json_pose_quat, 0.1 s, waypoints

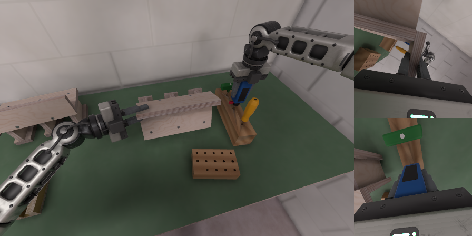R 562 -237 155, 1 0 -100, 15 -99 0, 42. L 439 104 183, 51 -85 -11, 35 9 93, 18. Base. Head 0 50. Camera 118 1 535, 64 1 -77, 1 -100 0
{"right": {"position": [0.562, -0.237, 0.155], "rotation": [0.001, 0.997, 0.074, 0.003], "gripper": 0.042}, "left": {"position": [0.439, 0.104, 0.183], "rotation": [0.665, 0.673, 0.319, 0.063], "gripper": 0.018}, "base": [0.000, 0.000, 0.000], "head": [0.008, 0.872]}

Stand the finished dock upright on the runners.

{"right": {"position": [0.562, -0.237, 0.157], "rotation": [0.000, 0.997, 0.073, 0.000], "gripper": 0.032}, "left": {"position": [0.458, 0.107, 0.201], "rotation": [0.642, 0.653, 0.401, -0.039], "gripper": 0.000}, "head": [0.026, 0.871]}
